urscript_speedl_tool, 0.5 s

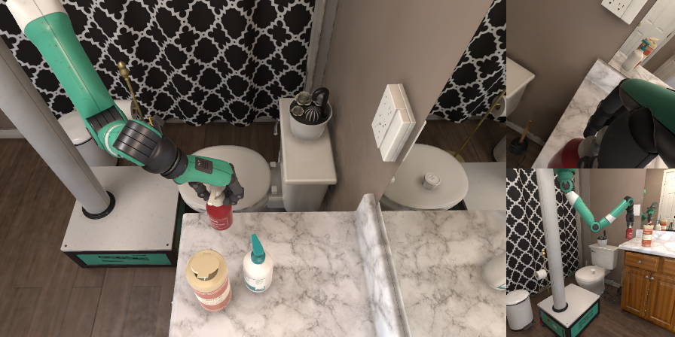R -96 749 442, 0 100 0, 100 0 1, 27, tips 22 34 153, 29 81 155, 6 82 154. Camera 1806, -1 82 57, 100 1 0

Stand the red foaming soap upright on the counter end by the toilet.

speedl(in_tool([-0.083, -0.009, 0.093, 0.00, 0.00, 0.00]), a=5)
rq_move(228)
set_thumb([0.000, 0.000, 0.000])
set_index([0.000, 0.000, 0.000])
set_middle([0.000, 0.000, 0.000])
